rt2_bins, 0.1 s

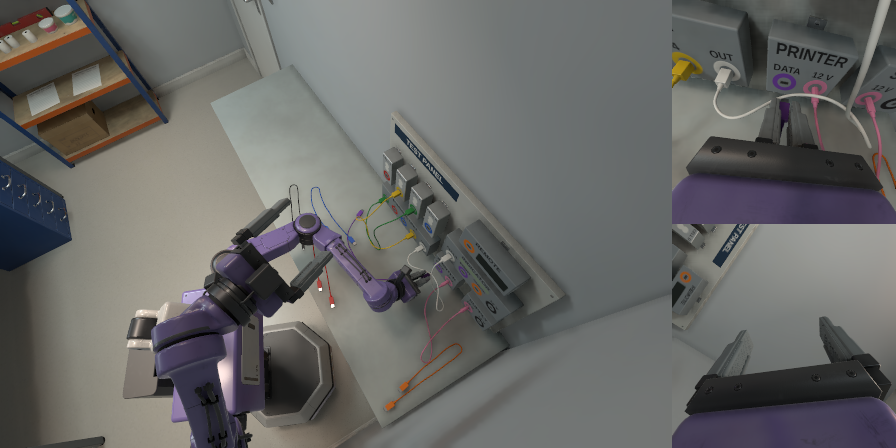R 407 61 784, 71 69 -16, -43 60 68, 94. L 692 163 109, 80 33 -50, 38 -93 0, 15. Base. Camera 483 -165 1235, -5 46 -89, 99 -12 -12

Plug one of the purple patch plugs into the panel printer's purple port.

0 128 128 128 128 128 128 0 128 128 128 128 128 128 254 128 128 128
